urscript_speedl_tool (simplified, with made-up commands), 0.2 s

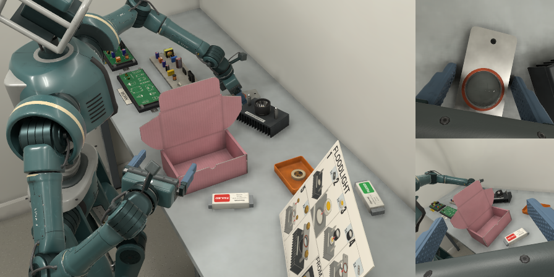R -149 874 1043, 31 12 94, 94 12 -33, 110. L 40 1251 1840, 43 90 10, 25 -1 -97, 76. Base. Camera 1267, -4 61 79, 100 7 0

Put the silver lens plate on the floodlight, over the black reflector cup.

right: speedl(in_tool([0.000, 0.000, 0.000, 0.00, 0.00, 0.00]), a=5)
right: rq_move(0)
left: speedl(in_tool([0.002, -0.002, -0.002, 0.00, 0.00, 0.00]), a=5)
left: rq_move(172)
set_base([0.000, 0.000, 0.00])
